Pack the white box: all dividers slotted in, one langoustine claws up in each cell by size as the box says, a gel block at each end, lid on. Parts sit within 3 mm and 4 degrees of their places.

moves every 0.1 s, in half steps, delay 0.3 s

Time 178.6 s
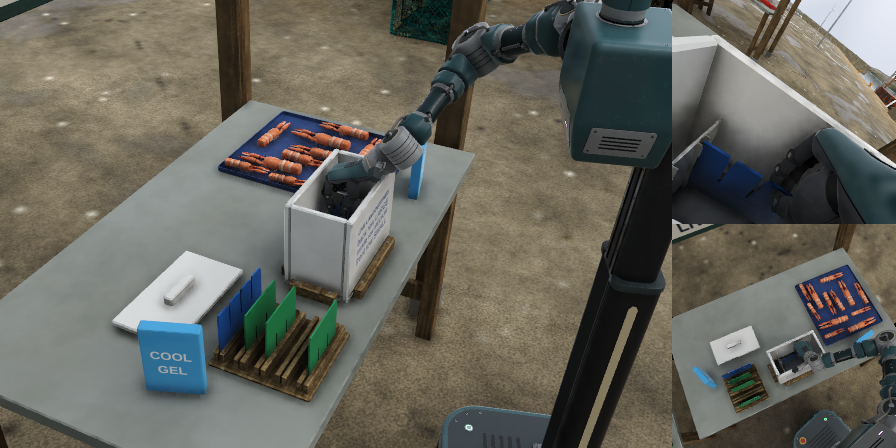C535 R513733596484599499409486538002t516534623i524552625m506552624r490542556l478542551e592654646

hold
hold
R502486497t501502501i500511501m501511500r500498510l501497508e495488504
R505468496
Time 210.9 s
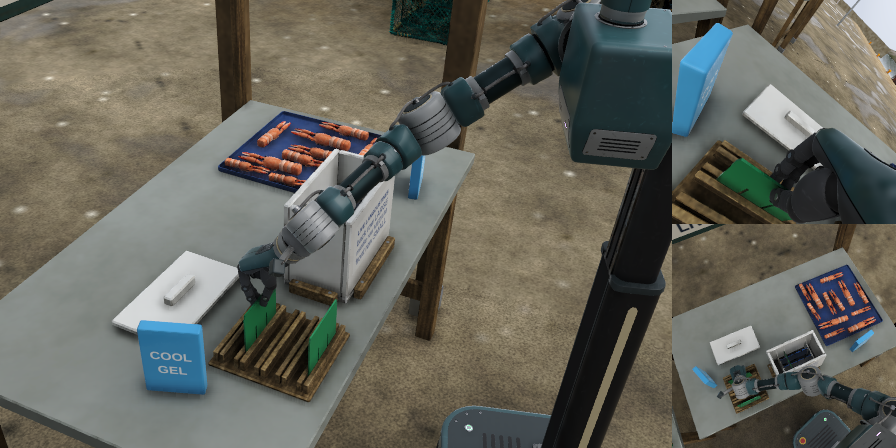C535 R476734519500600500408500539000t515539625i524552626m506552626r490540564l479539558e556660566

R501394498r500500497l500500498e468446541
R503380499e470446538
R503376499r500501497l500501498e468434533
R503374499e471432527
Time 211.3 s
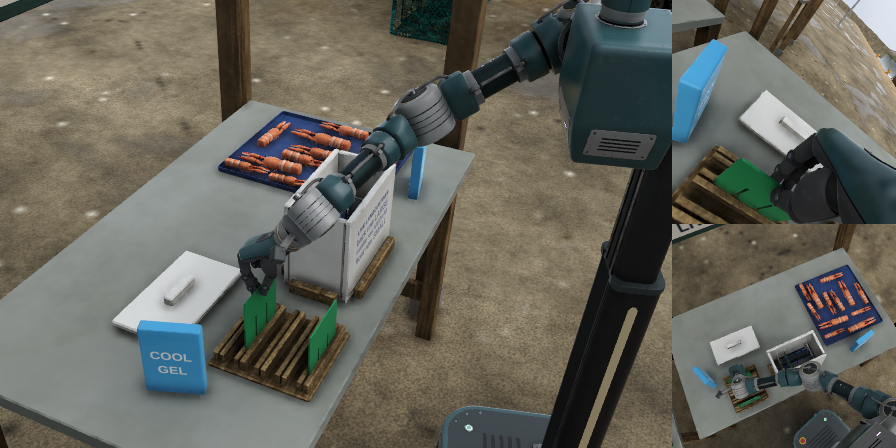C535 R476720519500600500408500539000t515538625i524552626m506551626r490540560l479539554e551654573

R505376503500496500500e478444527
R511378513500492500500r499501499l500501499
R520392530500484500500
R532416554502474501500
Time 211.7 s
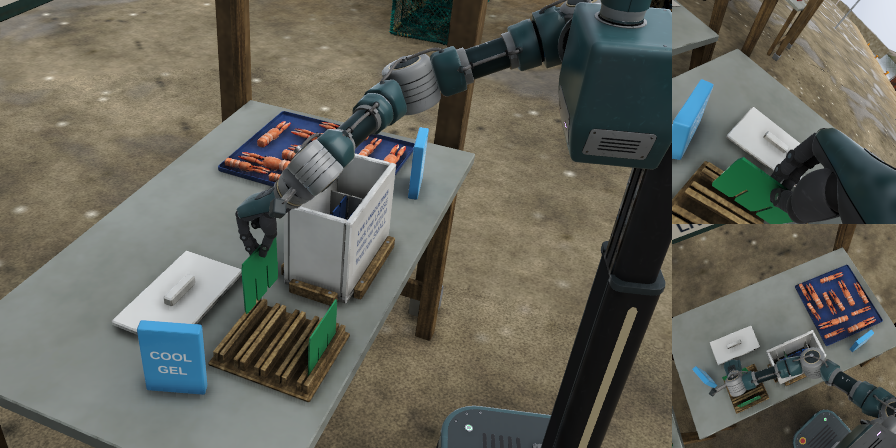C535 R476698519500600500408500539000t515538625i524552626m506551626r491541558l479540552e545642580

R542448572501464503500r500501499l500501499
R546476581501460503500
R548496582499458502500e541500624
R549502580499458502500
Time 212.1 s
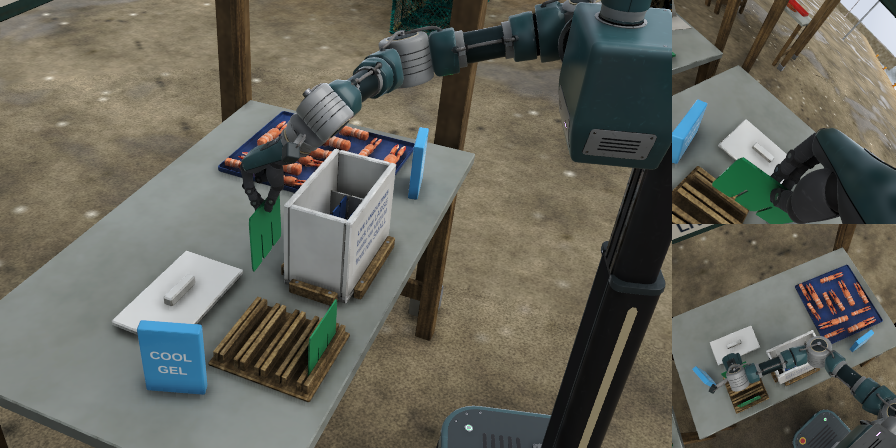C535 R481678528498600501403498523000t515538625i524552626m506551626r490542557l478541551e546636597

R548502577501458503500
R549504576502458501500
R548504577500458500500
R547504579499460502500e577486596
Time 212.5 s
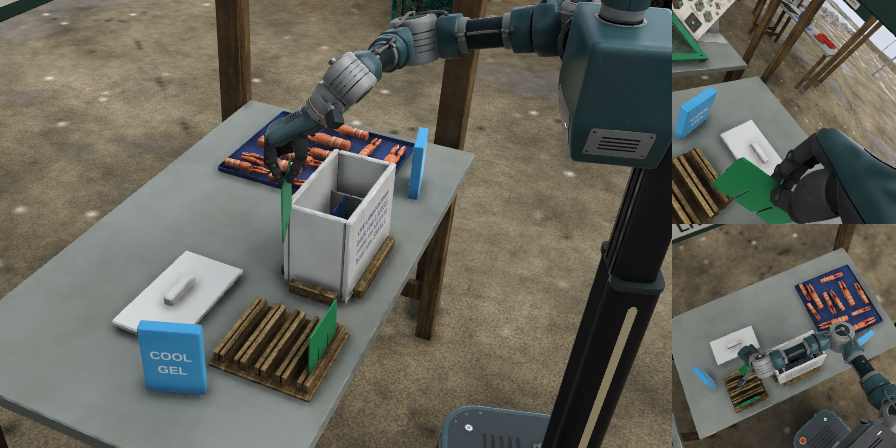C535 R490677543497600500400497497000t515538625i524552626m506551626r490542556l478542551e556636621

R547502579499460502500e581480589
R547504576499458502500e583478581
R547504576499458502500e585478570
R548504577499458502500e587474565
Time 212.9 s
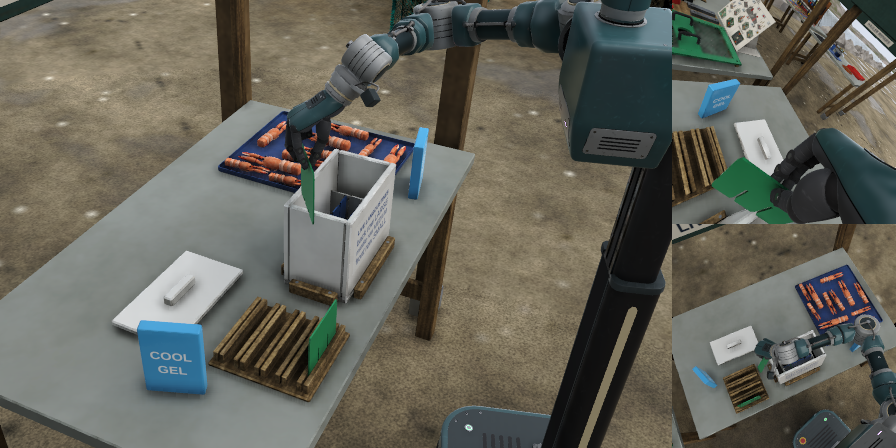C535 R499678559496600499405496469000t515539625i524552626m506551626r490542556l478542551e571634641

R548502577499458502500
R547504576499458502500
R538502567499464502500
R529502551499472502500
